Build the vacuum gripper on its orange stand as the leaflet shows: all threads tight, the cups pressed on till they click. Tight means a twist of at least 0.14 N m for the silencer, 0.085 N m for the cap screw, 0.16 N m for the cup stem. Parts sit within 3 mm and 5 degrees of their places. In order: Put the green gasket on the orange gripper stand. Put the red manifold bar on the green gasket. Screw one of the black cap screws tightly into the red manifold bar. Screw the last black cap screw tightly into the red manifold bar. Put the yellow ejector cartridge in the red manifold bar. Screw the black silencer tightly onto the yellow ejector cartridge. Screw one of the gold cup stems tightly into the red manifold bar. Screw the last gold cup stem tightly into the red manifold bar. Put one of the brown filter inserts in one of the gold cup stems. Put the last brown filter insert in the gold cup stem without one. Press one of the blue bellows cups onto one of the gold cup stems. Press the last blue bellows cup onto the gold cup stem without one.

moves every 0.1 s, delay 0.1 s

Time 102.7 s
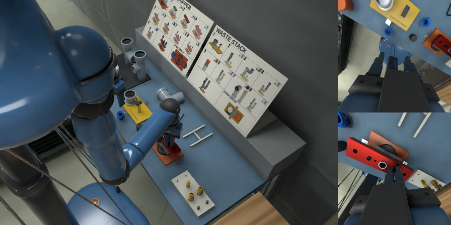C549 R501775439500600500592500462008e458715372 L443751477500600500581500441056e373714444

R501500502500559499500
R502500502500559499500
R502500502501558499500
R502500501501559499500
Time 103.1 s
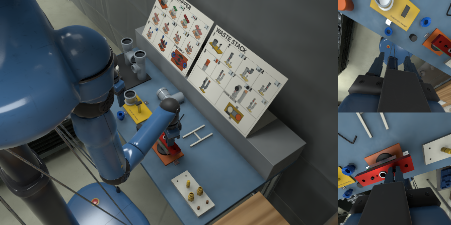C549 R501775439500600499517499401008e458715373 L443751477500600500581500441056e373714444

R502500501500559499500
R502500501500559500500
R502500500500559499500
R502500500500559499500
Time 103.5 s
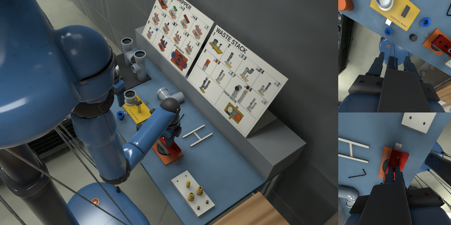C549 R501775439499600500442499418008e458715373 L443751478500600500581500441056e373714444

R502500500500559499500
R502500500500559499500
R501500500500559499500
R501500499500554499514
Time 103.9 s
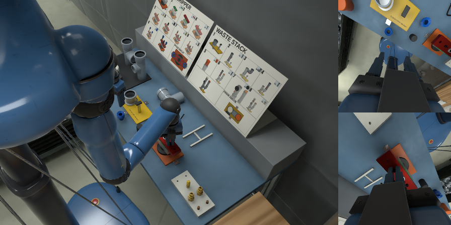C549 R502776439500600500400500494008e458715373 L443751478500600500581500441056e373714444

R501500499500533500508
R501500499500512500500
hold
hold
